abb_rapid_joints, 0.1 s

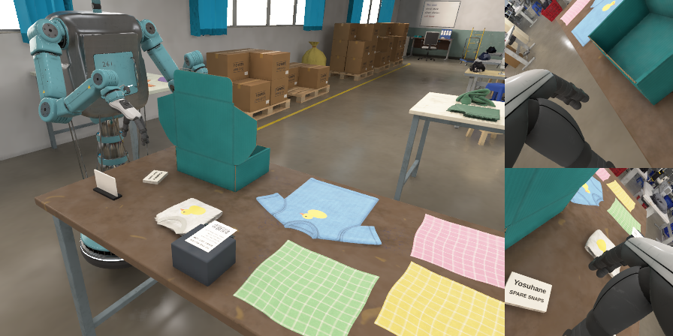R joints 24 16 -12 110 12 -90 17, 508 -230 971, 0 0 -100, 100 0 0, 96, tips 15 -12 123, 21 106 124, 4 106 125. L joints 25 20 -16 118 14 -96 23, 481 216 996, 0 0 -100, -100 0 0, 96, tips 15 12 123, 21 -106 124, 4 -106 125. Torso joints 391. Base. Camera 1500 -963 1395, -50 76 -42, 83 56 3
T_ROB_R: MoveAbsJ [24.1,16.3,-12.1,110.2,11.7,-89.9,16.5], vmax, fine, tool0;
T_ROB_R: g_MoveTo 96.0;
T_ROB_R: Set_thumb [15.0,-12.0,123.1];
T_ROB_R: Set_index [21.2,105.6,124.3];
T_ROB_R: Set_middle [4.0,106.3,125.3];
T_ROB_L: MoveAbsJ [24.5,19.8,-16.3,118.5,13.6,-96.4,23.3], vmax, fine, tool0;
T_ROB_L: g_MoveTo 96.0;
T_ROB_L: Set_thumb [15.1,12.0,123.1];
T_ROB_L: Set_index [21.2,-105.7,124.2];
T_ROB_L: Set_middle [4.1,-106.2,125.3];
Set_torso [391.2];
Set_base [0.0,0.0,0.0];

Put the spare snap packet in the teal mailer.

T_ROB_R: MoveAbsJ [24.1,16.3,-12.4,109.1,12.3,-88.6,15.6], vmax, fine, tool0;
T_ROB_R: Set_middle [4.0,105.3,125.3];
T_ROB_L: MoveAbsJ [24.5,19.9,-16.2,118.4,13.6,-96.4,23.3], vmax, fine, tool0;
Set_base [0.0,0.1,0.0];
